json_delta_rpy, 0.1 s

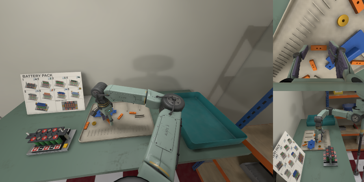R 663 130 33, 0 0 -100, 76 65 0, 64. Base. Camera 243 -11 561, 81 -10 -58, -12 -99 0

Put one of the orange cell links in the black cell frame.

{"arm": {"position": {"x": -0.2, "y": 0.0, "z": -2.1}}}
